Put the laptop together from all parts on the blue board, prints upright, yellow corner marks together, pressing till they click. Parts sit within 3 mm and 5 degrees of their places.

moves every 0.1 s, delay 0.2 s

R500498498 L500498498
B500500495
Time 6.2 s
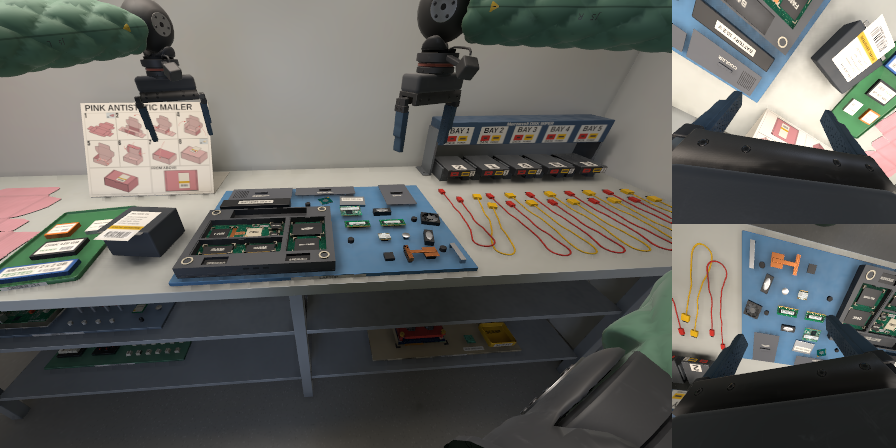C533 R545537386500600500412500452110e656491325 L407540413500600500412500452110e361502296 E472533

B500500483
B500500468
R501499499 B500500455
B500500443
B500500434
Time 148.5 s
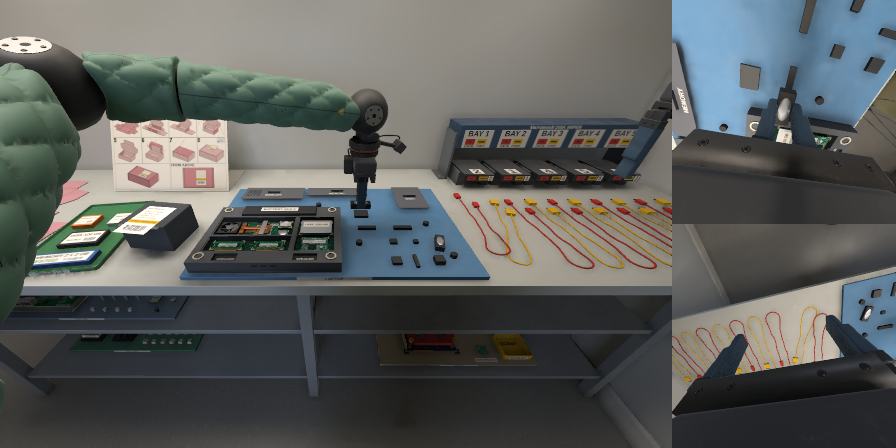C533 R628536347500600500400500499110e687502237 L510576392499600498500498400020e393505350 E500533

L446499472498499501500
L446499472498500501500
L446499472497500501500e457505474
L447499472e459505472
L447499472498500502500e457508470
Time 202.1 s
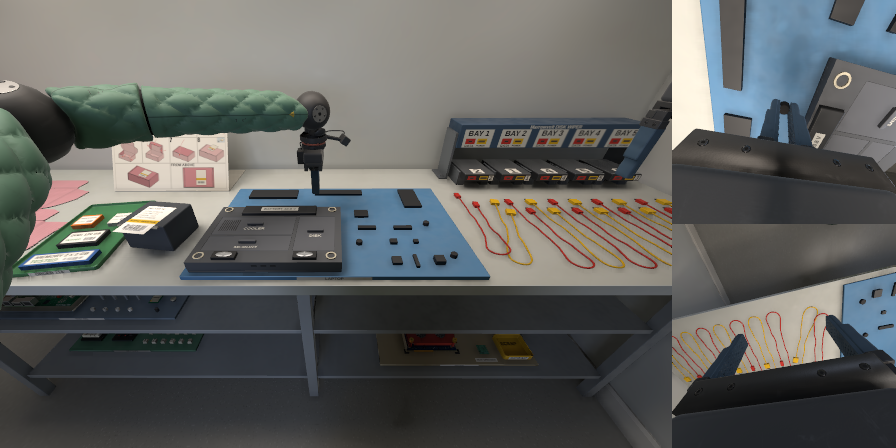C533 R628536347500600500400500499110e687502237 L485580422500600500501500400013e382517350 E500533

L439495481e455504473
L440497480e458504472
L442498481e460506471
L442499482e461510470
L442502482e462511468
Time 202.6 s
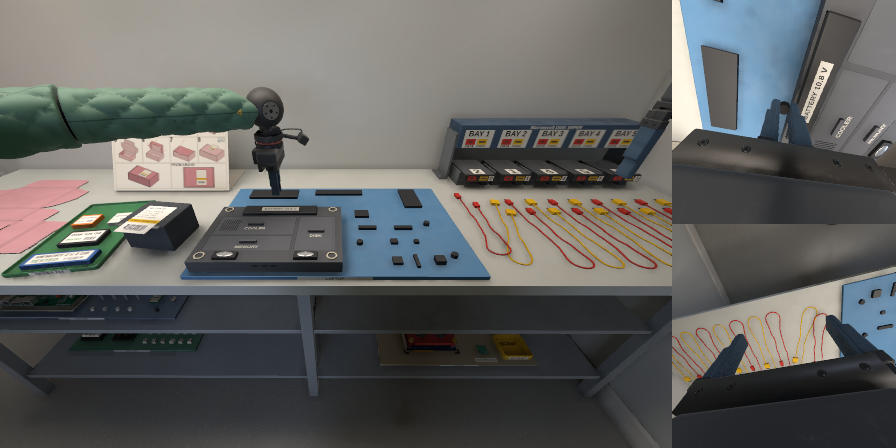C533 R628536347500600500400500499110e688502237 L456577413500600500501500400013e360517335 E500533

L444503483e466509468
L456505486500500500500
L473507491
L488508496
L497507499
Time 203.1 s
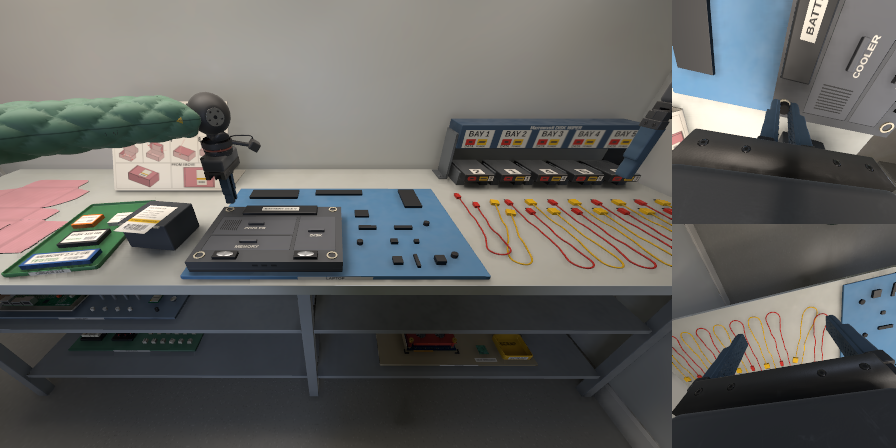C533 R629536347500600500400500499110e688503238 L429580405500600500501500400013e339522317 E500533

L500505499
L499502499
hold
L499499499
hold
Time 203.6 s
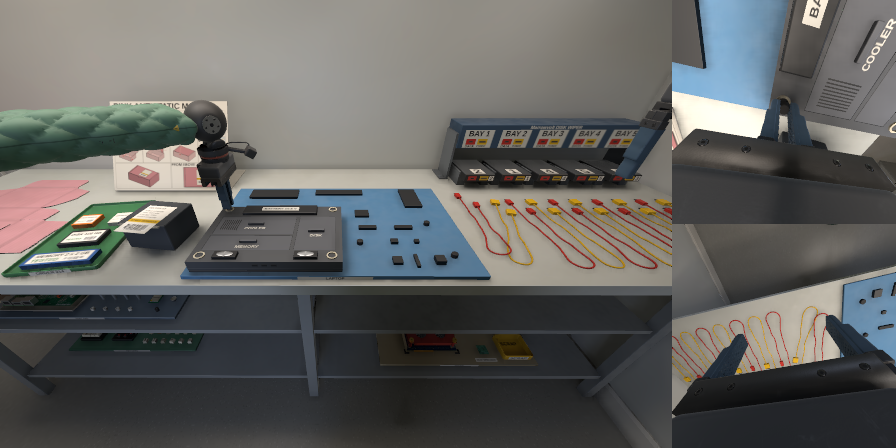C533 R629536347500600500400500499110e688503237 L427583404500600500501500400013e337524315 E500533

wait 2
L499501500
L500502501
L500503500
L499503499
hold
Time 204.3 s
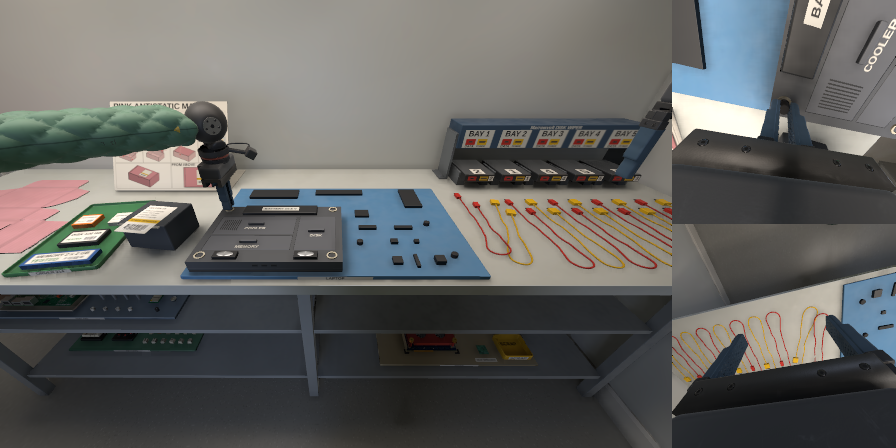C533 R629536347500600500400500499110e688503238 L428584405500600500501500400013e337524316 E500533

L499500499500500500510
L500499499500500500506
hold
L499499499
L499498499
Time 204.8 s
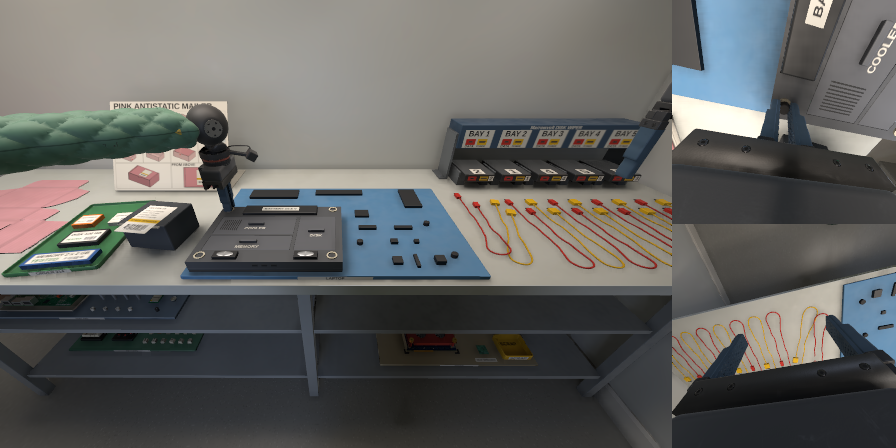C533 R629536347500600500400500499110e688503238 L428585405500600500501500400017e337525316 E500533

L499493499
L499489499
L499492499
hold
L499499499
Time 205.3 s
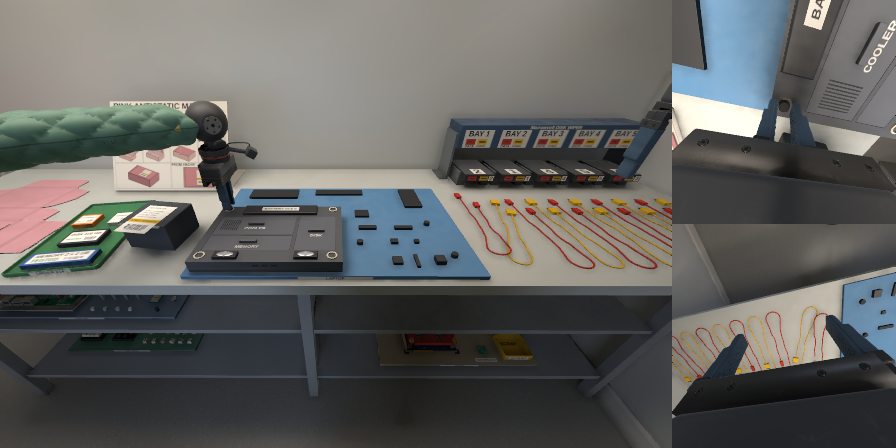C533 R629536347500600500400500499110e688503238 L428583405500600500501500400019e338524316 E500533

L499499499500500500481
hold
hold
hold
L499501499
L499506499
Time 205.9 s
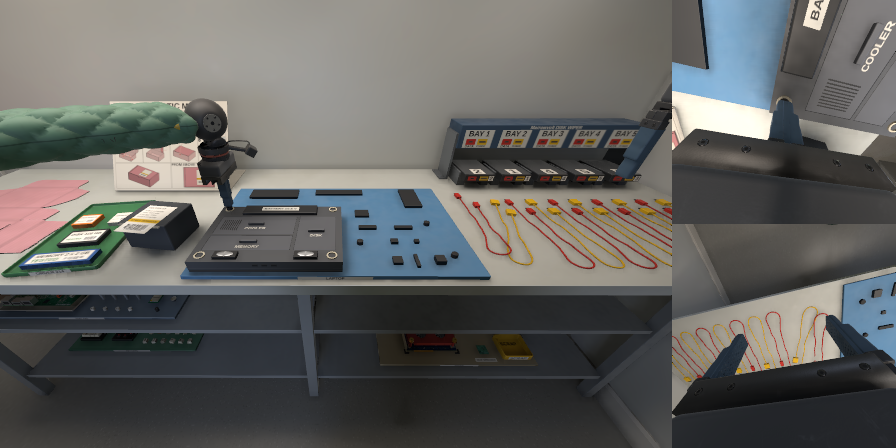C533 R629536347500600500400500499110e688503238 L428582405500600500501500400000e338524316 E500533

L499510499
L499512499
L499515499
L499517499
L499518499
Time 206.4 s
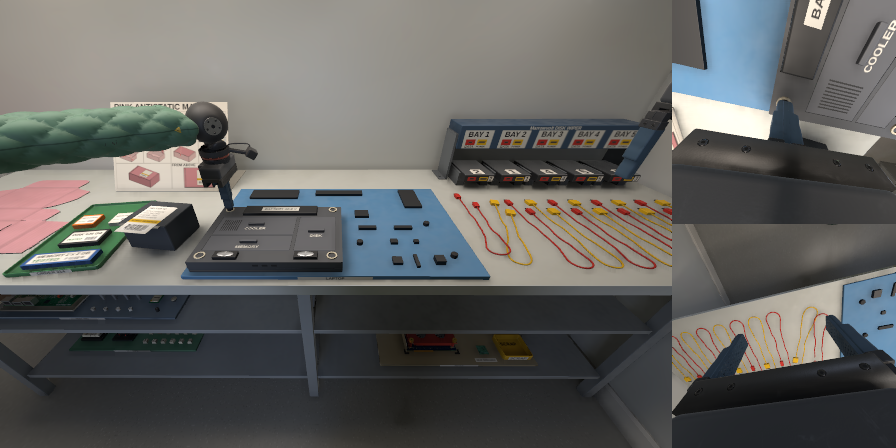C533 R629536347500600500400500499110e688503238 L428583405500600501501501400000e337525317 E500533

Le502505504
L499514499
L499506499
L499502499
hold
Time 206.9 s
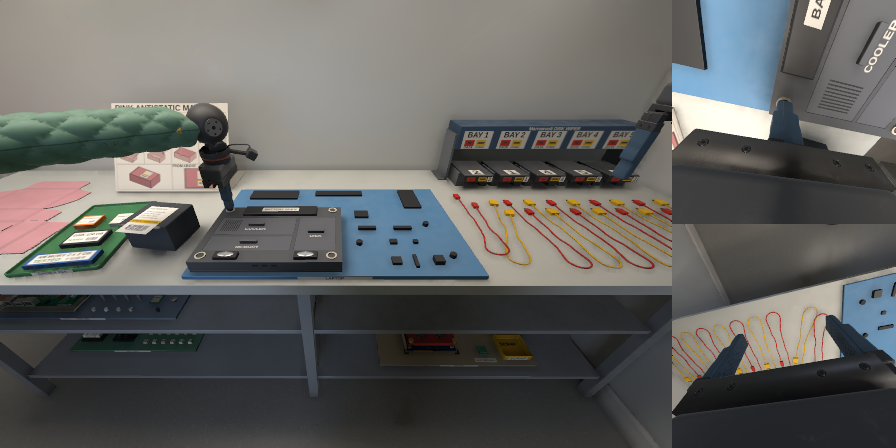C533 R628537348500600500400500499110e687502239 L427584406500600501501501400000e337525317 E500533

hold
hold
hold
L499499499
L501495499500500499525
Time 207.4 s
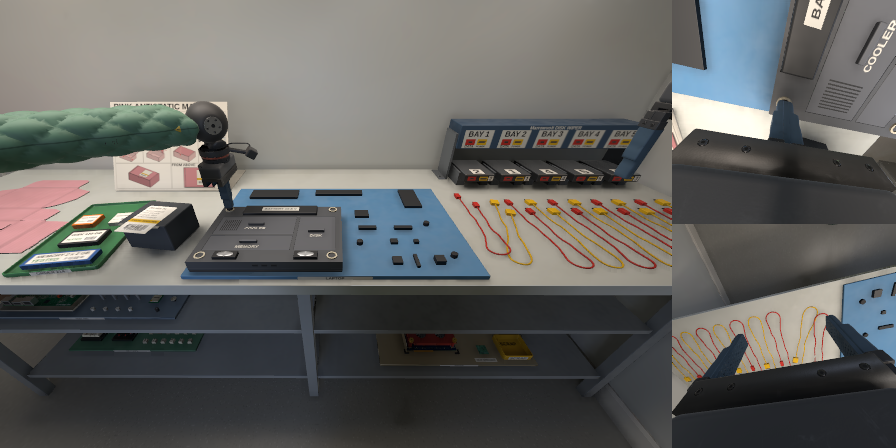C533 R628536347500600500400500499110e688502238 L427583405500600500501500400000e338524316 E500533

L508490498
L519487497e513490512
L539489497
L555492496
L563495496e538490535
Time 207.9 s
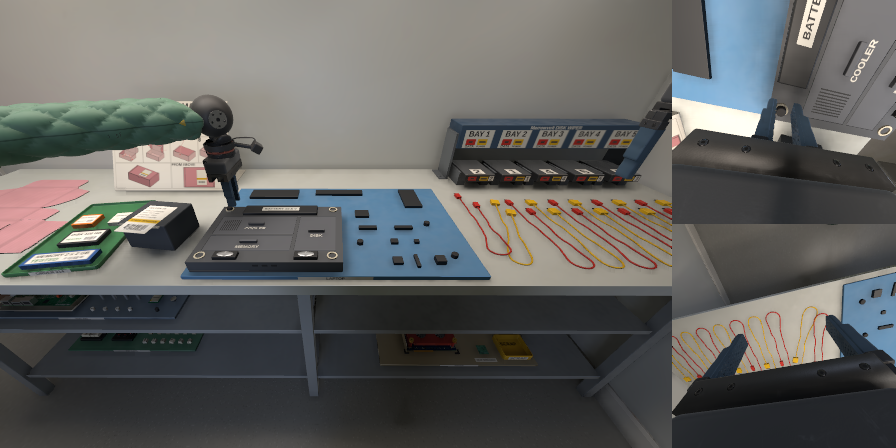C533 R629536347500600500400500499110e688503238 L434580405501600500501500400025e340522318 E500533

L562497496e541491535
L562498495e543492534
L563498495e546494534
L562498495e548494532
L563499495
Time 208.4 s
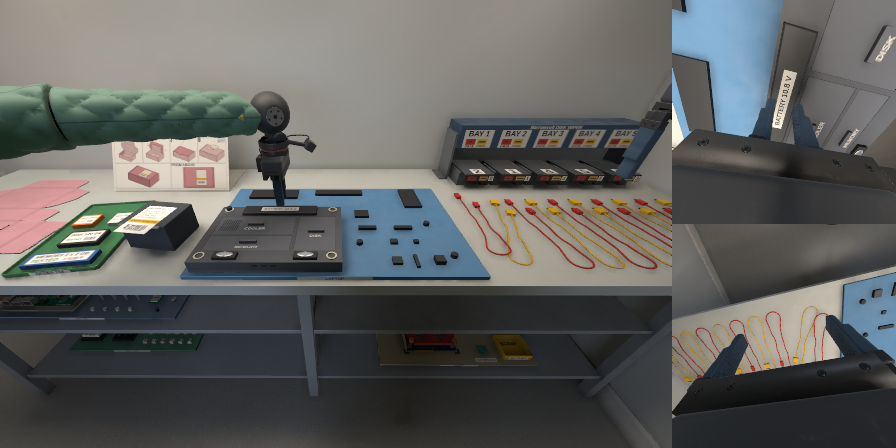C533 R628536347500600500400500499110e688502237 L468578403500600500501500400025e358516334 E500533

L562499496
L562499495
L561499495e554497524
L561499495e558496522
L561498495
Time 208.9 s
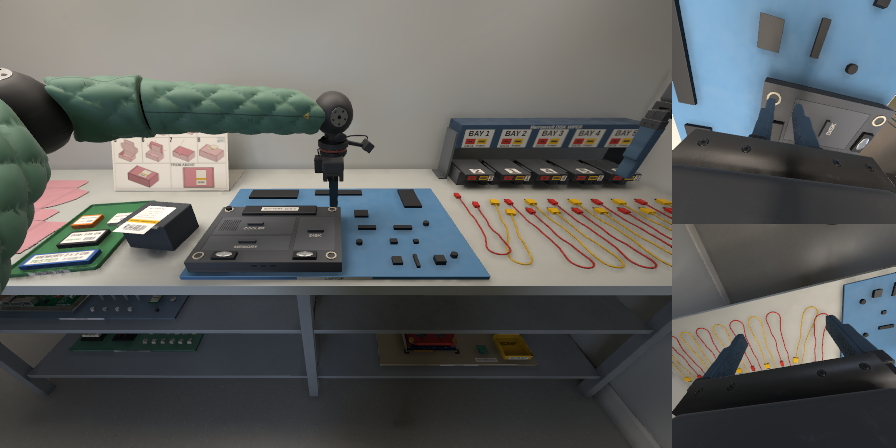C533 R628536347500600500400500499110e687502237 L506578401500600500501500400025e390512352 E500533

L561498496
L562499496
L561501496
L561502495e563504510
L559503495
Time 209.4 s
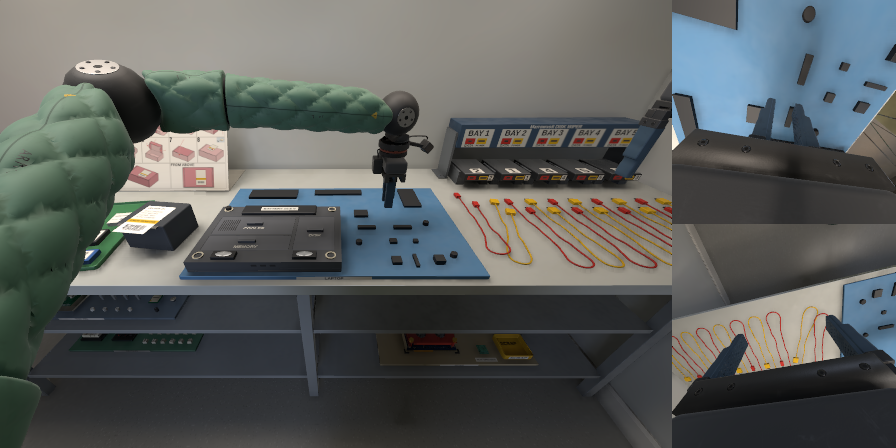C533 R628536347500600500400500499110e687502237 L537578399500600500501500400025e414511359 E500533

L544505496
L526508497
L510509499
L501509499
L499507499
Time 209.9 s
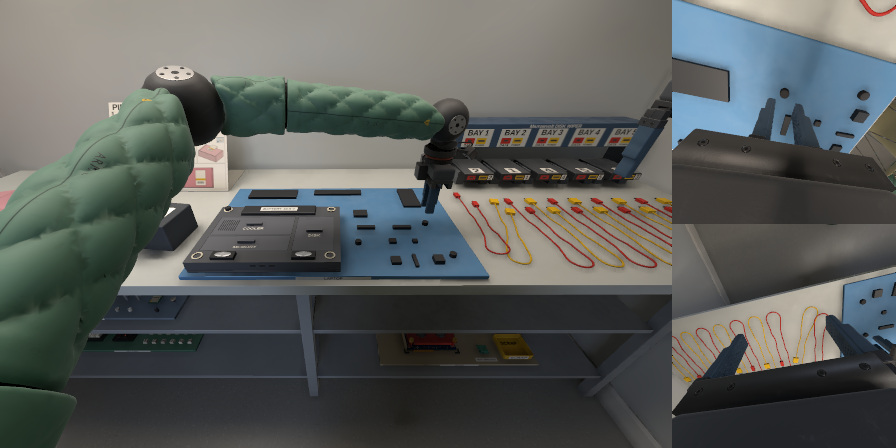C533 R627536347500600500400500499110e686501237 L560582398500600500501500400025e438513362 E500533

L499504499
hold
hold
L499499499
hold
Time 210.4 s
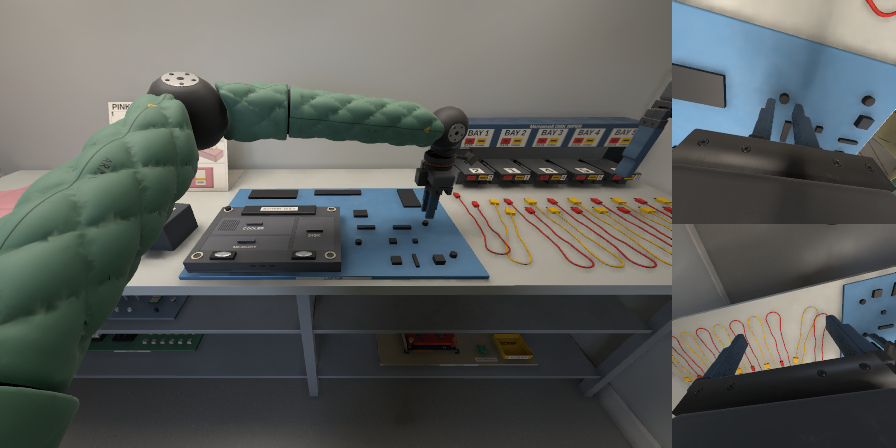C533 R627536347500600500400500499110e686502237 L561585398500600500501500400025e439515363 E500533

hold
L499504499
L499511498
L499514498
L499513499
L499508499
L499503499
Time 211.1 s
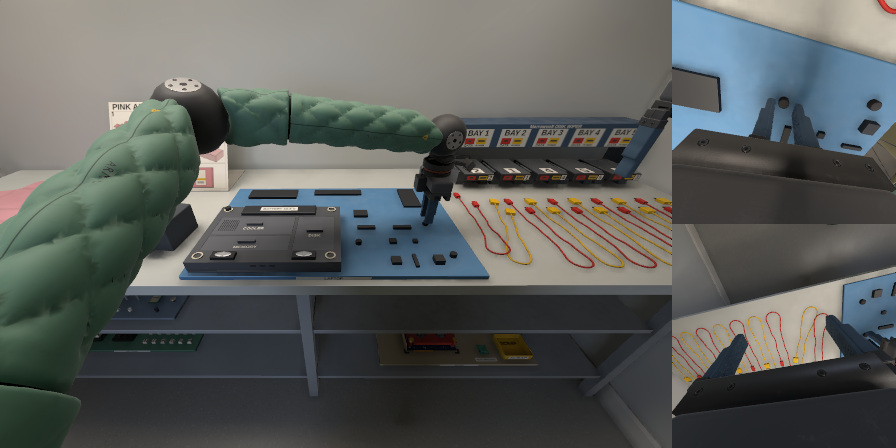C533 R627536347500600500400500499110e687501237 L561590398501600500501500400025e439517363 E500533

L499500499
L499499499500500501475
hold
hold
hold
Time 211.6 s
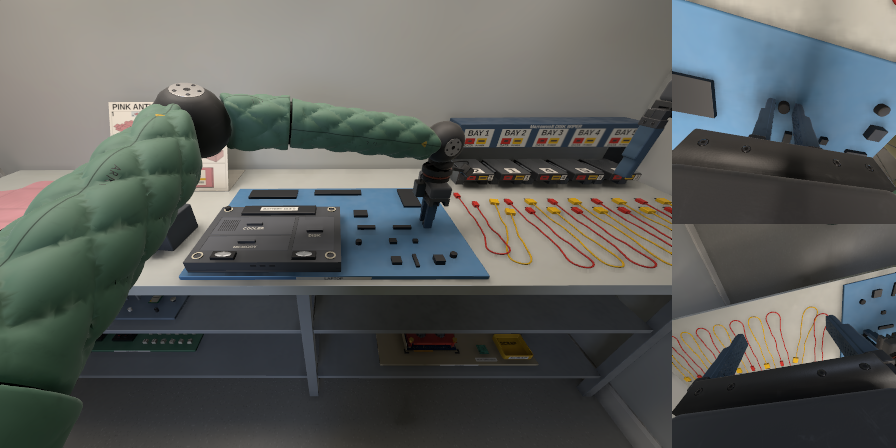C533 R627536347500600500400500499110e687502237 L561593398500600500501500400025e440519364 E500533

hold
hold
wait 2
L499493499
L499486499
L499474499
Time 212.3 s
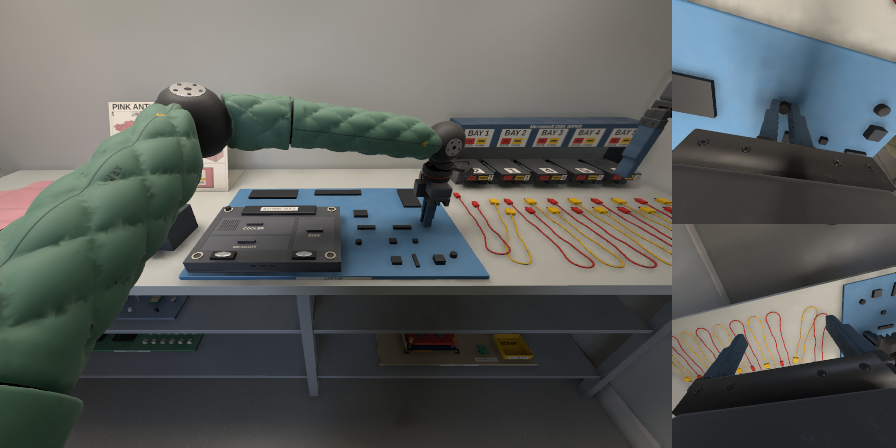C533 R627536347500600500400500499110e686501237 L561592398500600500501500400014e440519364 E500533

L498467499
L490471500
L479482501e487493498
L461489504e470497498
L445492506e456500497
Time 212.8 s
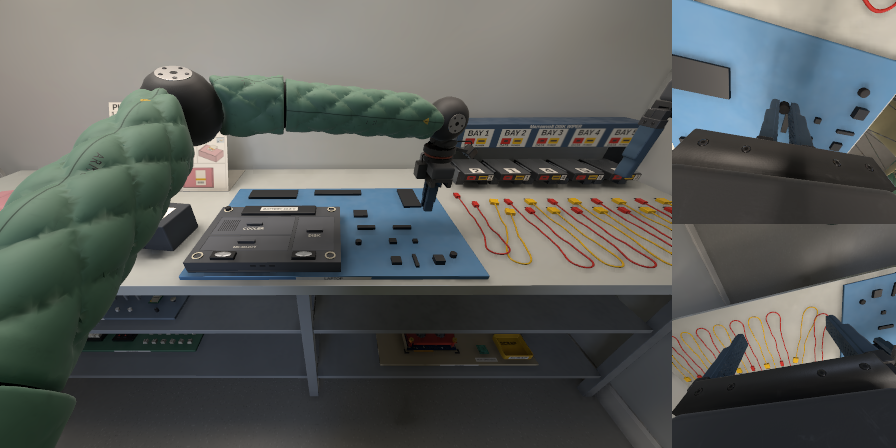C533 R627536347500600500400500499110e686502237 L558580398500600500501500400014e438513362 E500533

L436495507e449503495
L437496507500500500500e450504493
L437498507e451505491
L439500506e453505489
L439501507e454507488
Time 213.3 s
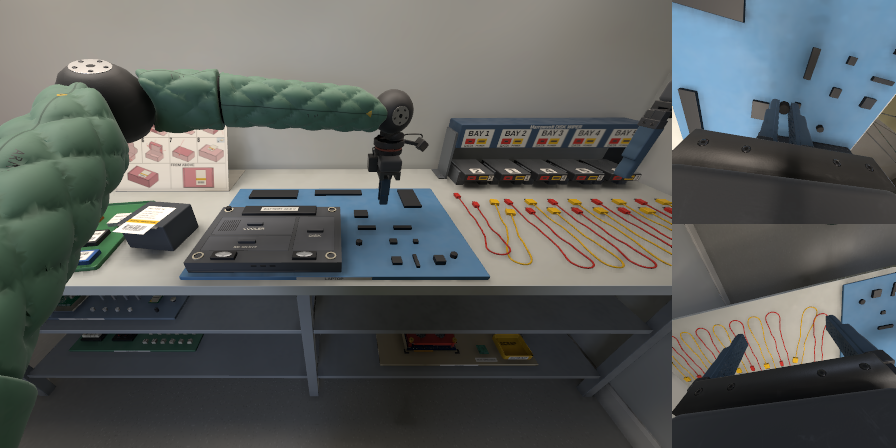C533 R628536347500600500400500499110e687502237 L528577402500600500501500400014e412511358 E500533

L441502507e458510488
L455505504e470509491
L472507502e483508495
L488507501e496506500
L497507500
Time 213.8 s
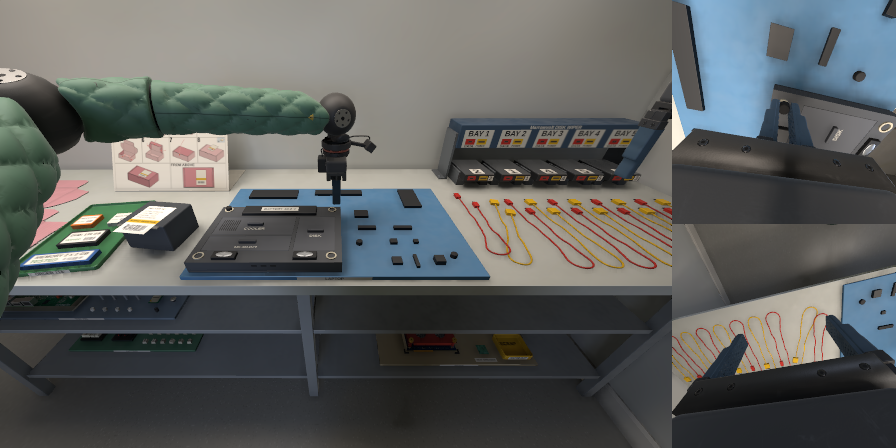C533 R628536347500600500400500499110e688502237 L500580405500600500501500400014e387514351 E500533

L499505499
L499503499
hold
hold
hold
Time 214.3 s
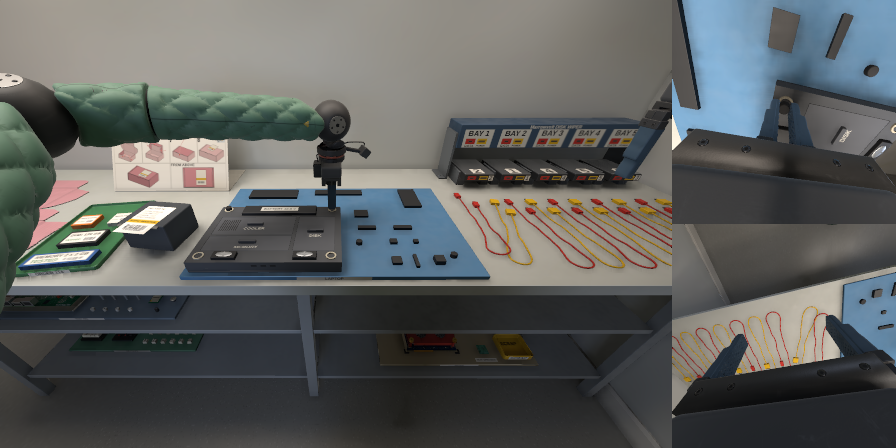C533 R628536347500600500400500499110e687502237 L498583405500600500501500400014e384515350 E500533

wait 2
L499500498
L499501498
L499502498
L499502499
L499502499
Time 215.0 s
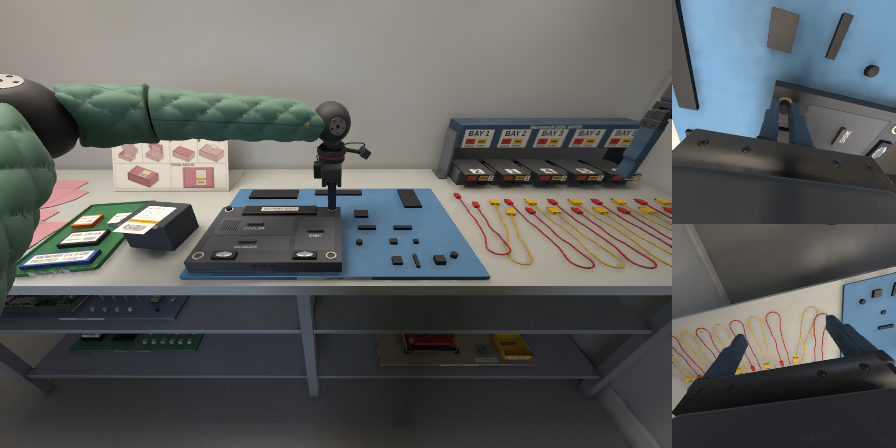C533 R628536347500600500400500499110e687502237 L498584405500600500501500400014e384515350 E500533

L499500499500500499510
L499499499500500499504
hold
hold
L499498499
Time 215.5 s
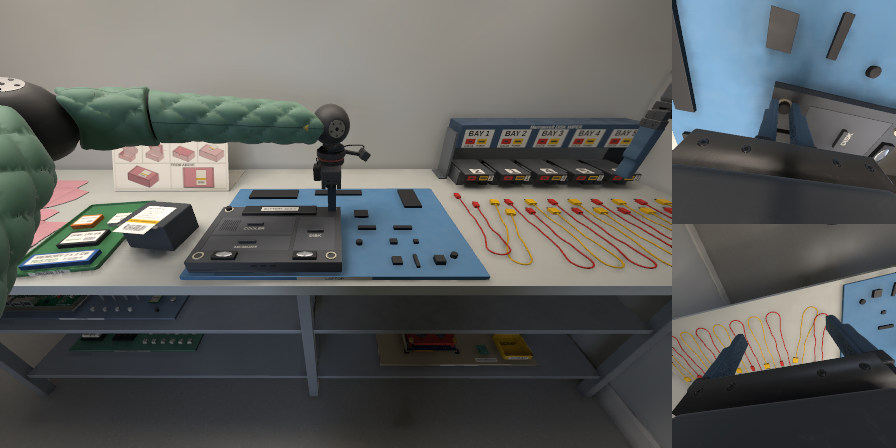C533 R628536347500600500400500499110e687502237 L498585405501600500501500400024e384516350 E500533

L499493499
L499488499
L499491499
hold
L500499499500500500482
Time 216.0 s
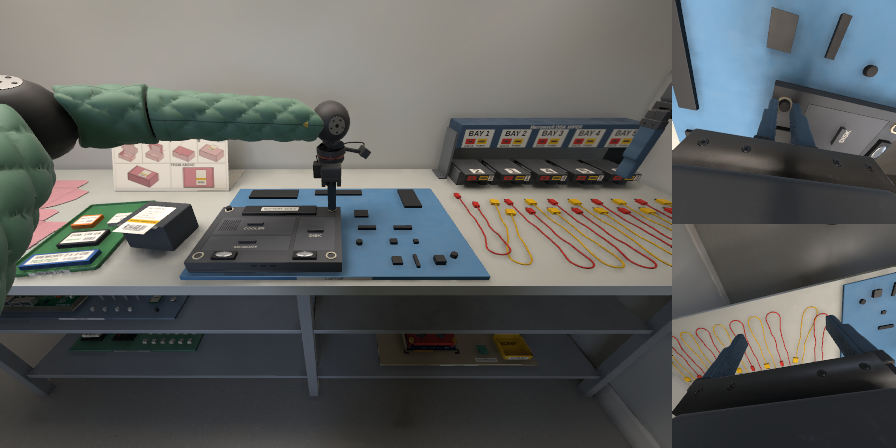C533 R628536347500600500400500499110e687502237 L498583405500600500501500400018e384515350 E500533

hold
hold
hold
L499499499
L499503499
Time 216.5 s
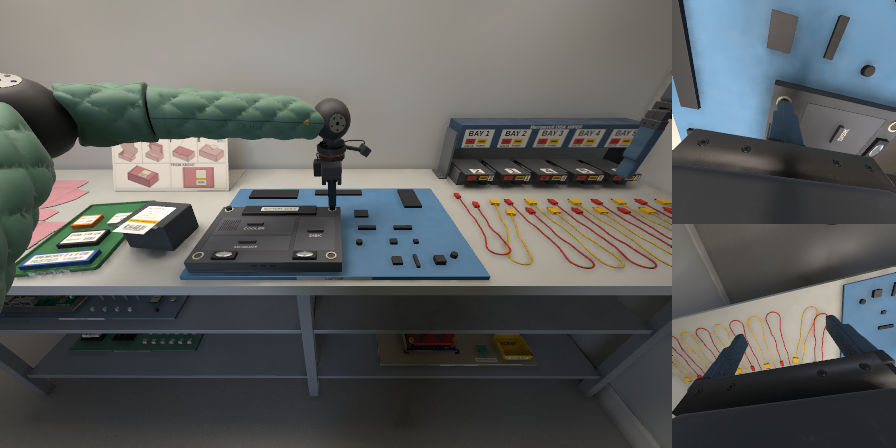C533 R628536347500600500400500499110e687502237 L498582405500600500501500400000e384515350 E500533

L499508499
L499510499
L498514499
L498516499
L499517499
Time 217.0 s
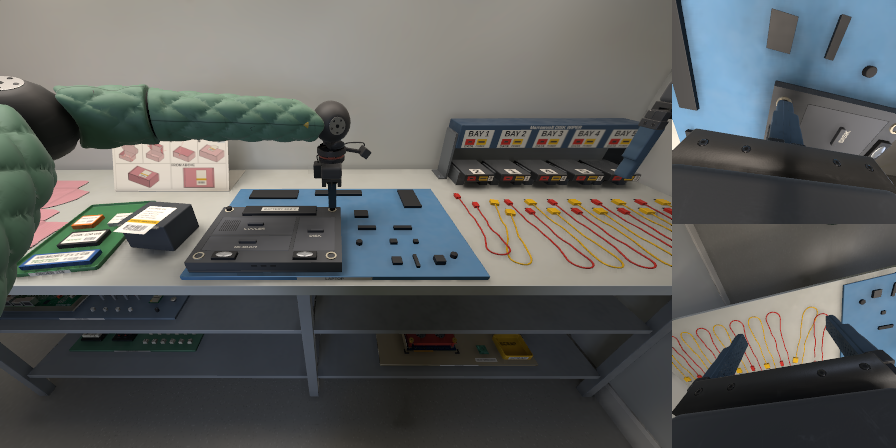C533 R628536347500600500400500499110e687502238 L498584406501600500501500400000e384516351 E500533

hold
L499516499
L498509499
L498503499
L499501499
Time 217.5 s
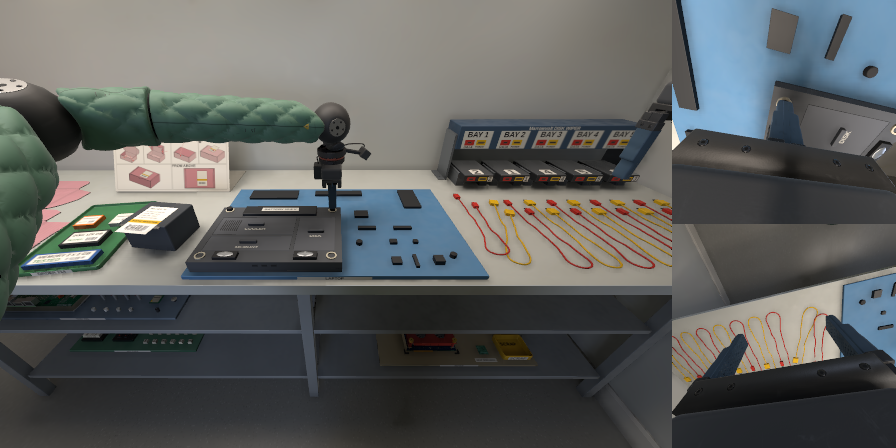C533 R628537348500600500400500499110e687502239 L498584406501600500501500400000e384517352 E500533

hold
L499501499501500500500
hold
hold
L499498499
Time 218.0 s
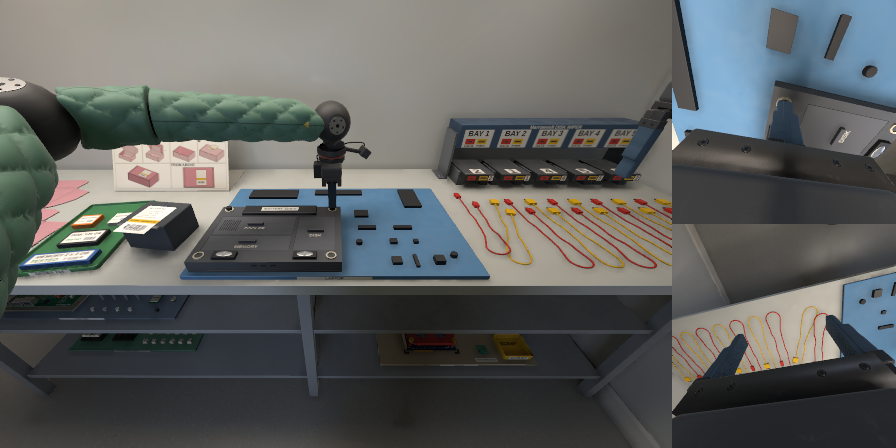C533 R628536347500600500400500499110e687502238 L498583405500600500501500400000e384516351 E500533

L499494498500500500525
L503489492
L508486483e508491501
L517488469e510489501
L525492457
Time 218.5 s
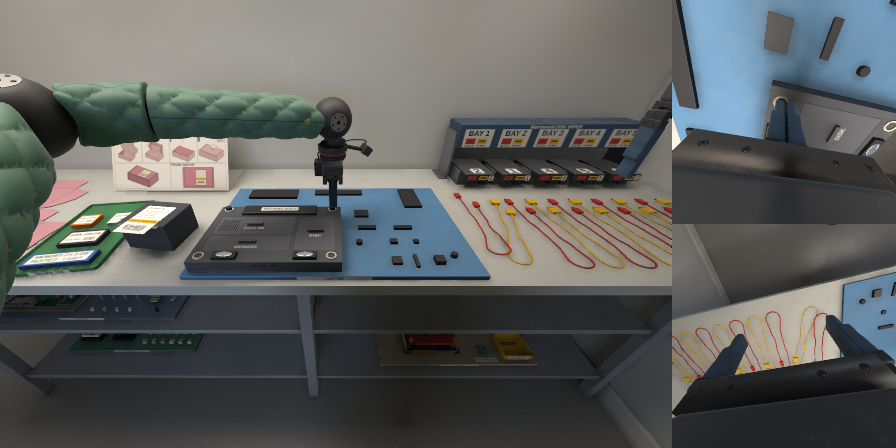C533 R628536347500600500400500499110e688502237 L500580402500600500501500400023e385513350 E500533

L528497452
L527502453
L520507464
L511510478
L505511489e508505505
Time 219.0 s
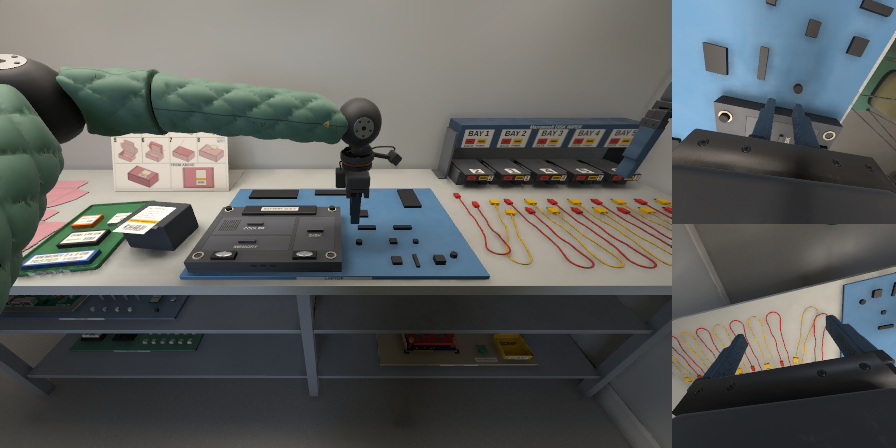C533 R628536347500600500400500499110e687502238 L513580380500600500501500400025e391509352 E500533

L500511497e506505504
L499507500
L499504499
hold
hold
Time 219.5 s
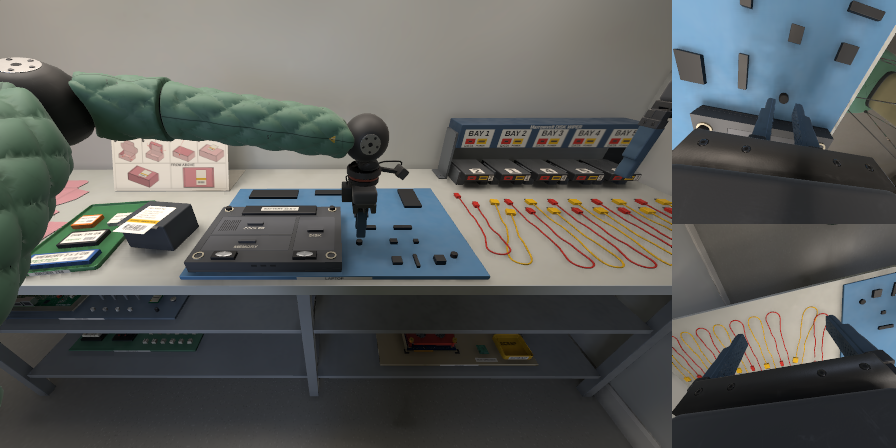C533 R628536347500600500400500499110e687502237 L515585377500600500501500400025e392510352 E500533

hold
L499505500
L499512500
L499514500
L499513499
L499509499
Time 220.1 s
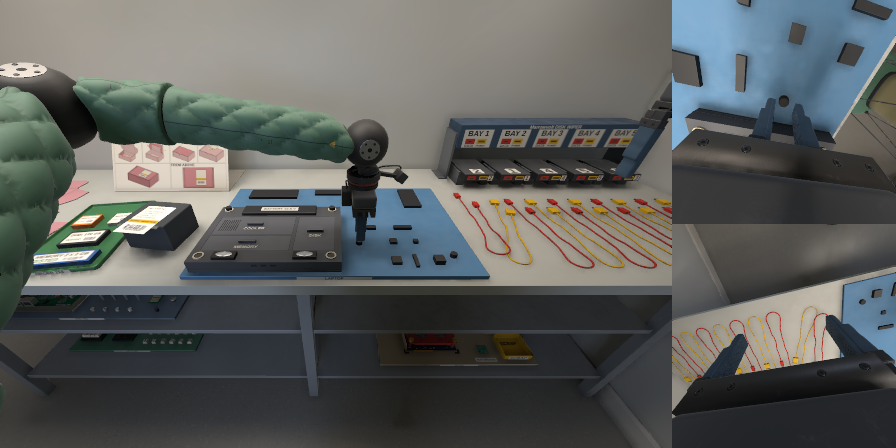C533 R628536347500600500400500499110e687502238 L515589377500600500501500400025e392513353 E500533

L499504499
L499501499
hold
L499499499501500500475
hold
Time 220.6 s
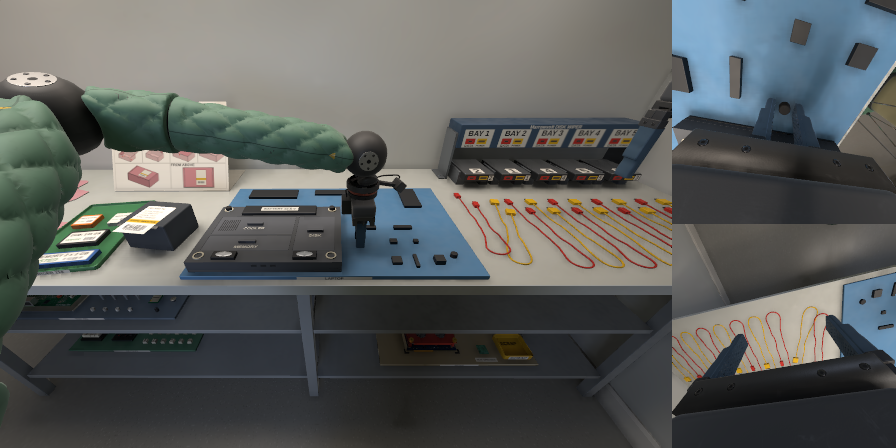C533 R628536347500600500400500499110e687502237 L515593377500600500501500400025e393515354 E500533

hold
hold
hold
hold
L499493499
L499486499
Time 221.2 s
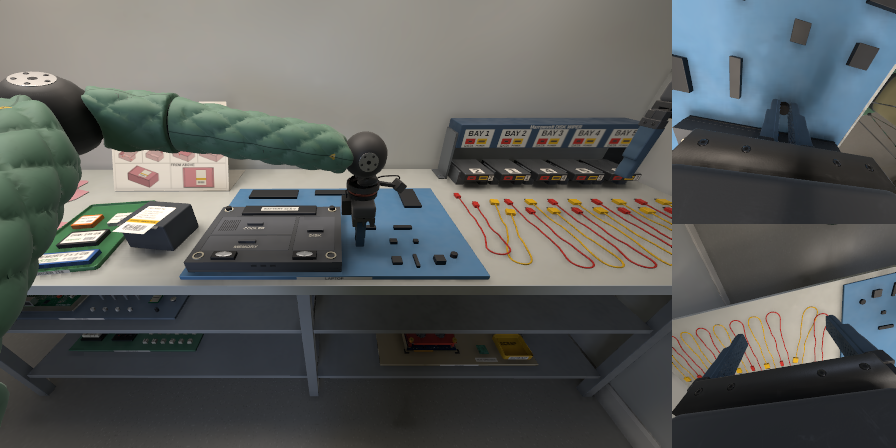C533 R628536347500600500400500499110e687502237 L515593377500600501501501400013e393515354 E500533

L499474499
L498467498e501487496
L491471497e494488494
L480481495e485495492
L462490491e468501486
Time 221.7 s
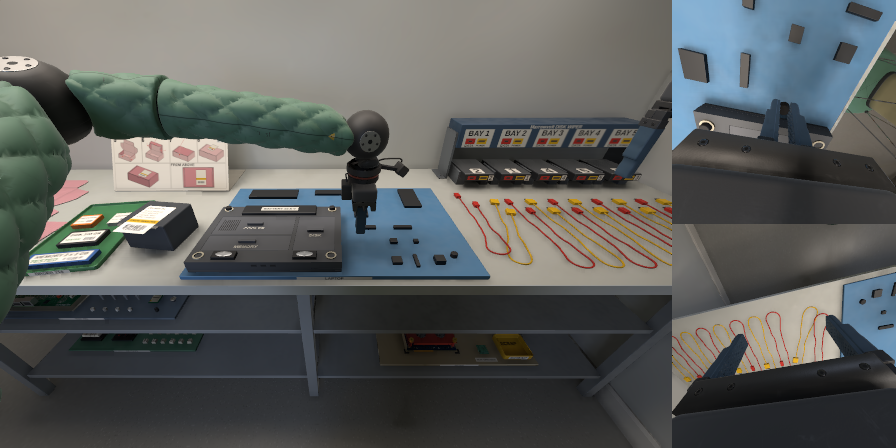C533 R628536347500600500400500499110e687502237 L513581377500600501501501400013e390509351 E500533

L446493487e453504478
L439495486e447506473
L438496485499500500500e449509471
L440497485e451510469
L439499485e451511465
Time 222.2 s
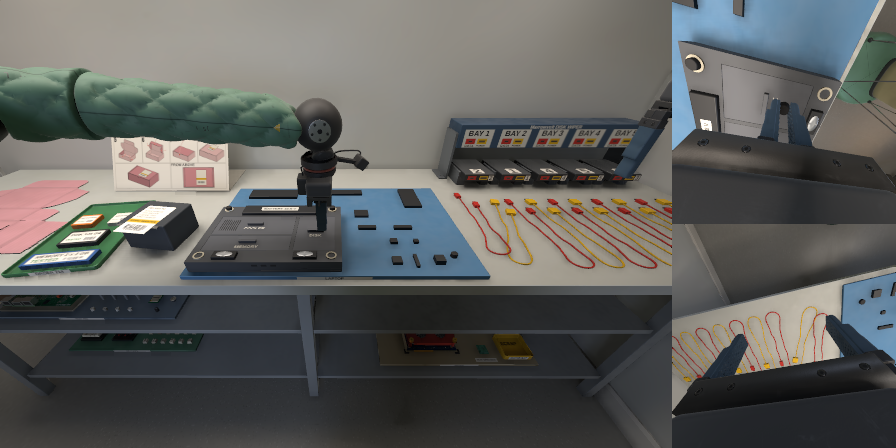C533 R628536347500600500400500499110e687502238 L490577372501600501501501400013e371509341 E500533

L441499486e454513463
L439499486e454515459
L439500485e456517457
L439500485e458519455
L439501486e461520453
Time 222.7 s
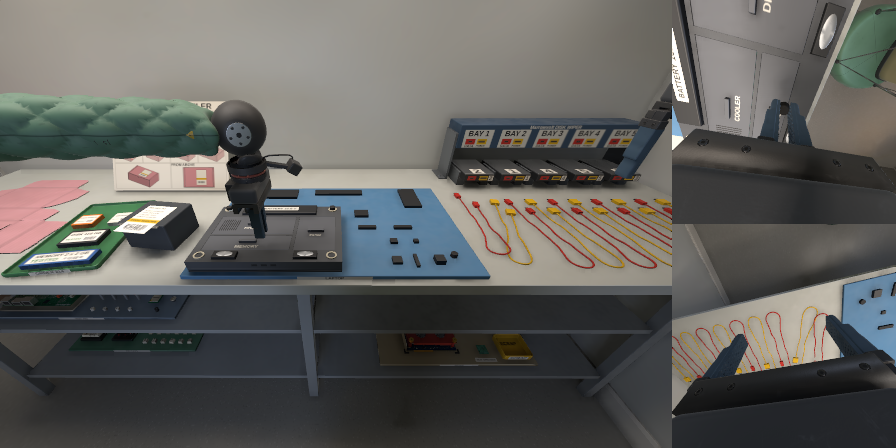C533 R628536347500600500400500499110e688502238 L454577363501600500501500400013e338517313 E500533

L443503487e466520454
L457505490e477516466
L473507493
L488508497
L497508499
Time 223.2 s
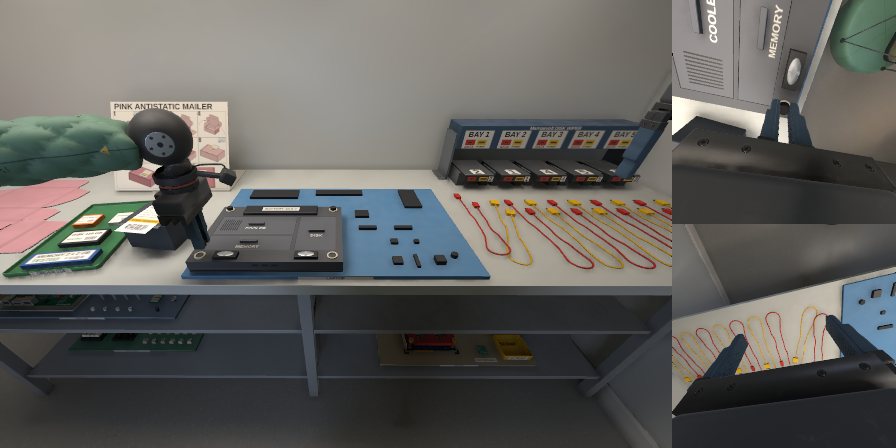C533 R629536348500600500400500499110e688503238 L430579358501600500501500400013e323525293 E500533

L500505499
L500502499
L499500499
hold
hold
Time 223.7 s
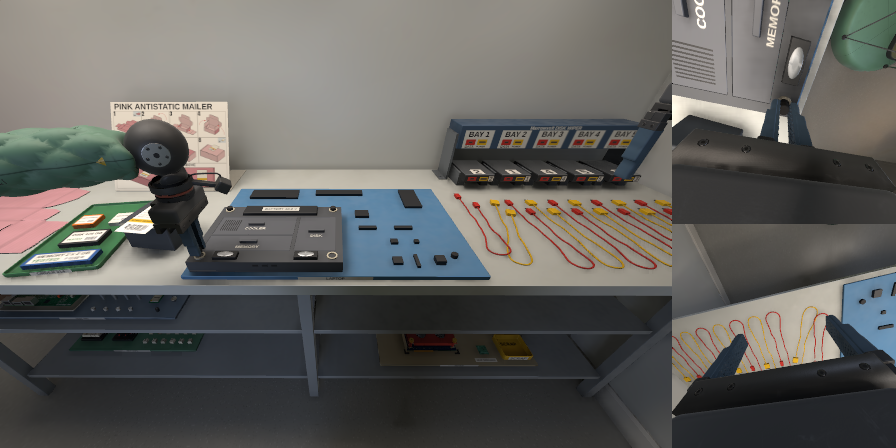C533 R629536348500600500400500499110e688503238 L428583357500600500501500400013e321528291 E500533

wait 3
L500499499
hold
L500499499
hold
hold
L498501499
L498503499
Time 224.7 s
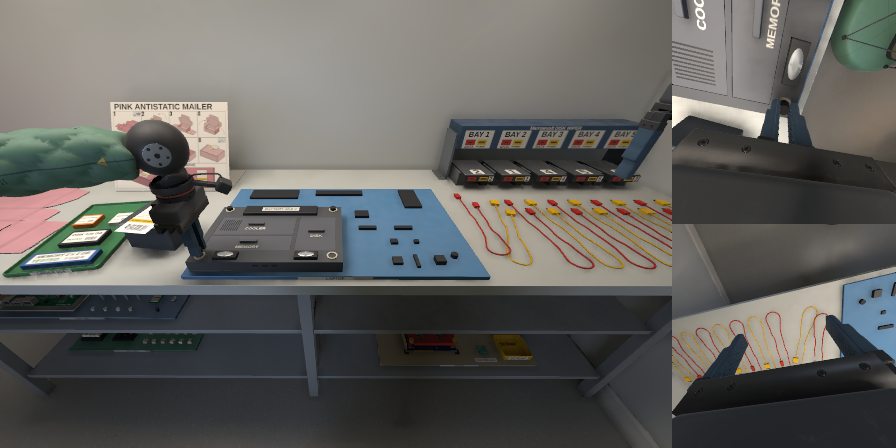C533 R629536348500600500400500499110e688503238 L428583357500600500501500400013e321528291 E500533

L498503499
L499502499
L499502499
L499501499500500500510
L499500499500500500506
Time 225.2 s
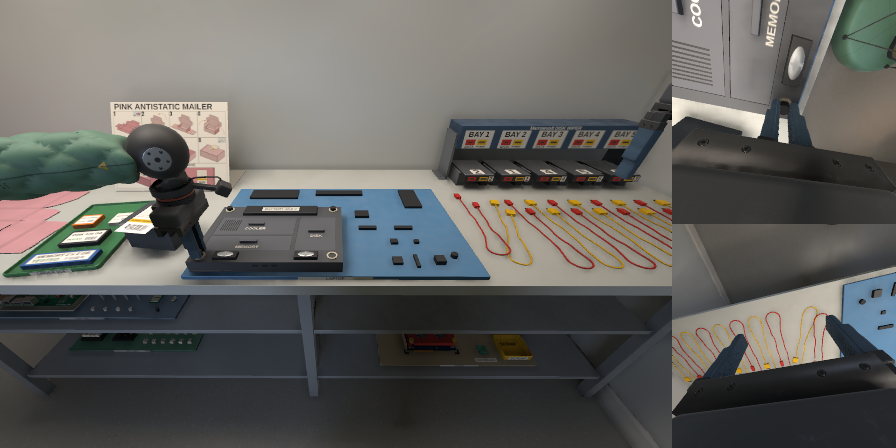C533 R629536348500600500400500499110e688503238 L428585357500600500501500400013e321529291 E500533

hold
hold
L499498499
L500493499
L500489499
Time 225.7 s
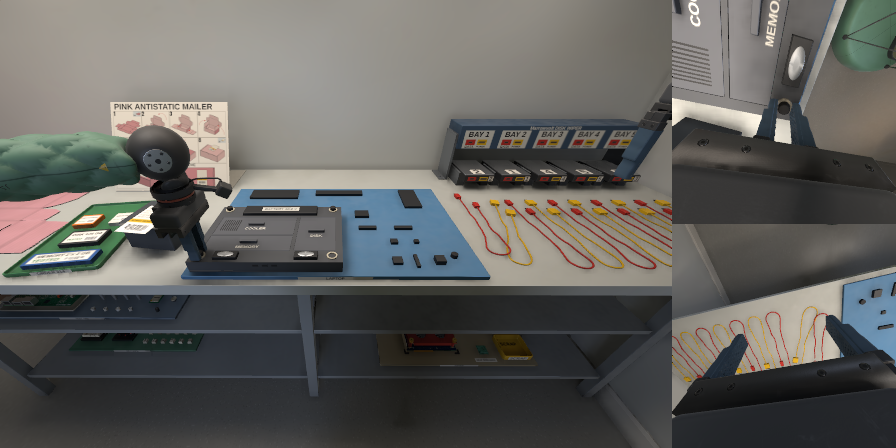C533 R629536348500600500400500499110e688503238 L428585357500600500501500400019e320529291 E500533

L499491499
L499496499
hold
L499499499500500500481
L499499499
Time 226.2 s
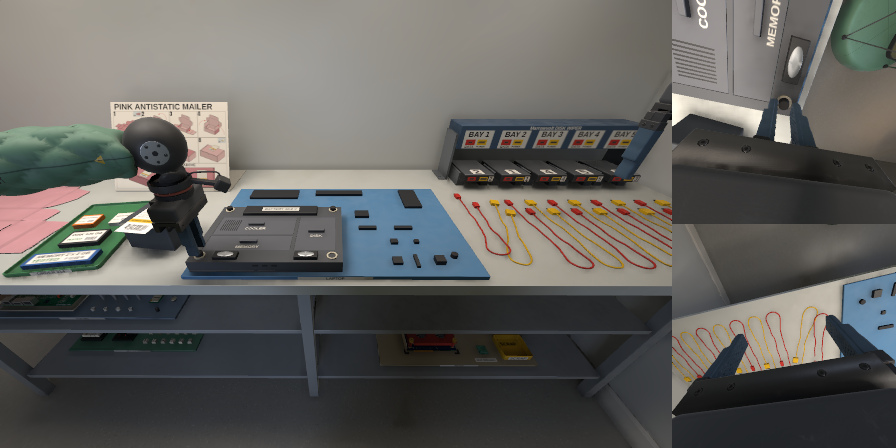C533 R629536348500600500400500499110e688503238 L428582357500600500501500400019e321528291 E500533

hold
hold
L499500499
L499504499
L500508499
L500510499
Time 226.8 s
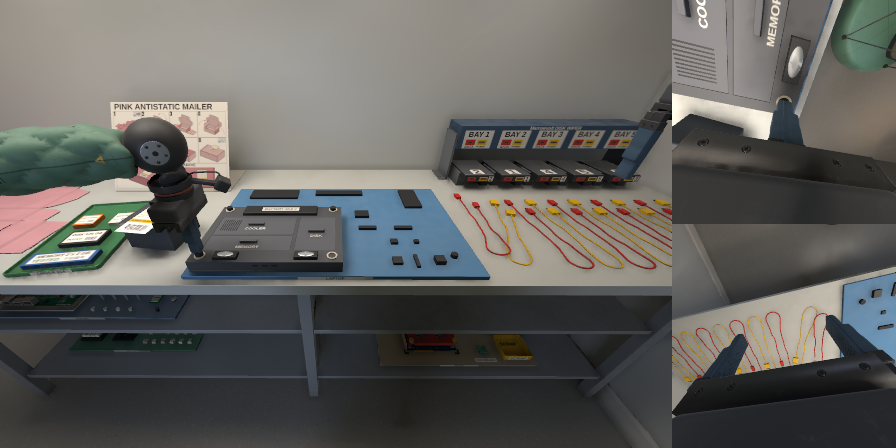C533 R629536348500600500400500499110e688503238 L428582357500600500501500400000e321529291 E500533

L499514499
L499517499
L499517499
hold
hold
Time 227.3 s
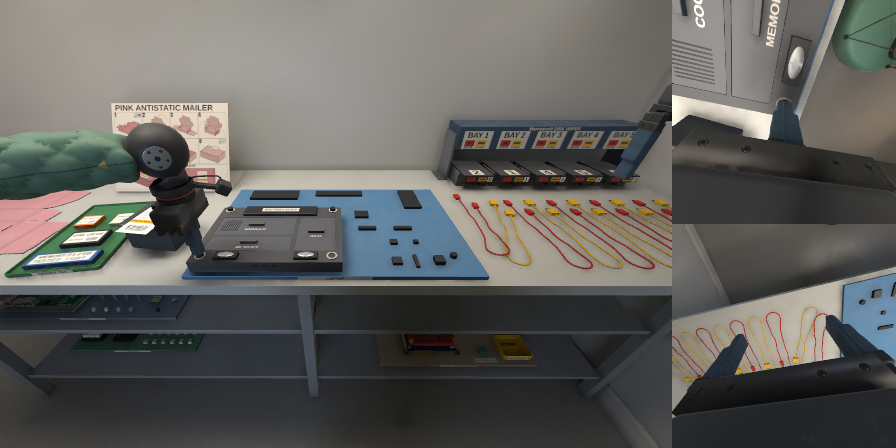C533 R629537348500600500400500499110e688503239 L428584358500600501501501400000e320529292 E500533

L499510499e502500503
L499503499e502497502
L499502499
hold
hold
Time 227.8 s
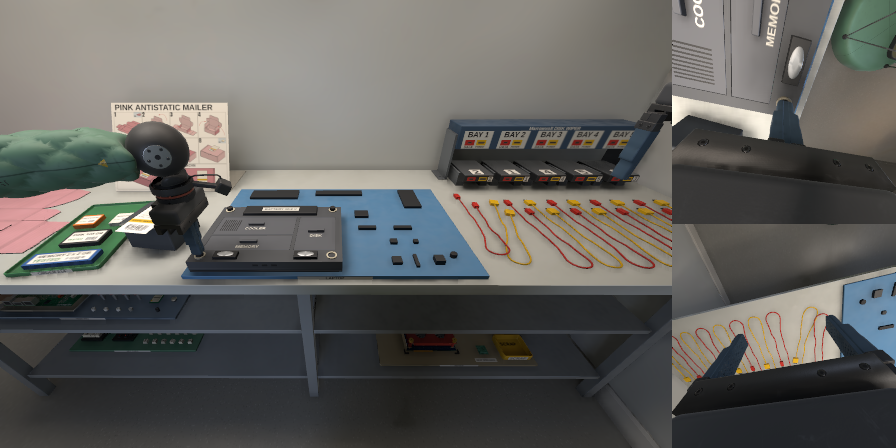C533 R628536348500600499400500499110e688502239 L428583358500600500501500400000e321528291 E500533

hold
L500498499
L501495499501500500525
L508490500
L518488500500500500500
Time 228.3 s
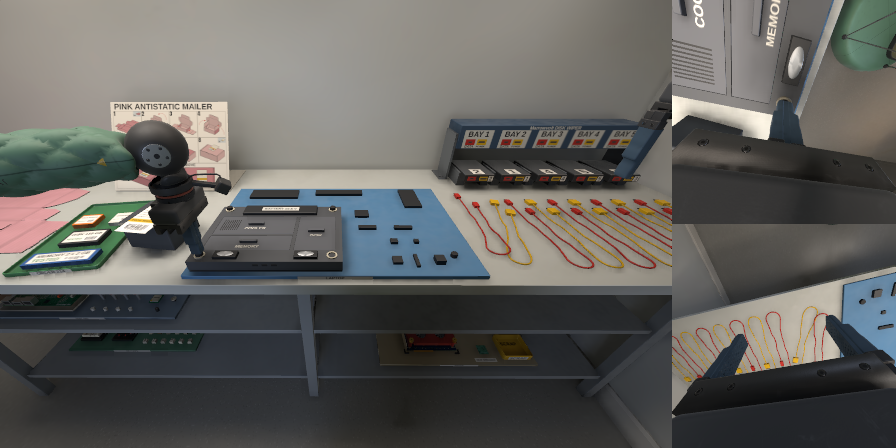C533 R629536348500600500400500499110e688502238 L428583357500600500501500400000e321528291 E500533

L536490501
L553493502e533478547
L560495503e540477552
L560496502e542481550
L560498501e546484549
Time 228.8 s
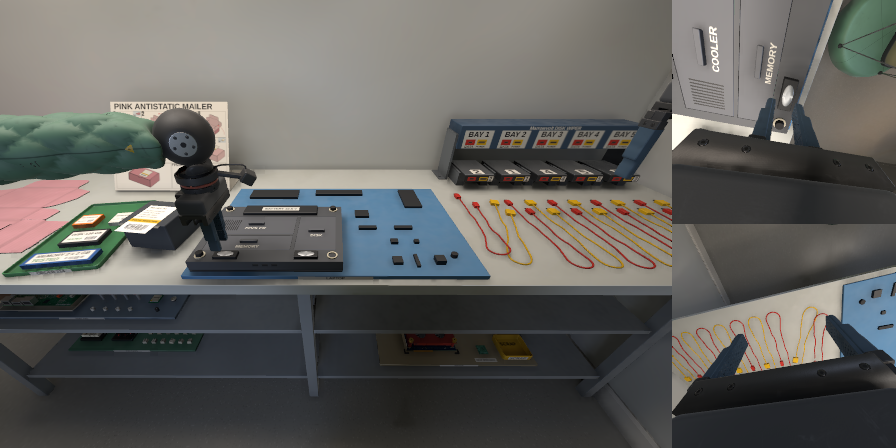C533 R629536348500600500400500499110e688502238 L444579358500600500501500400025e330521304 E500533

L559498502e550485547
L559499502e551487544
L560499502e554489542
L560499502e555491539
L558499503e555492535
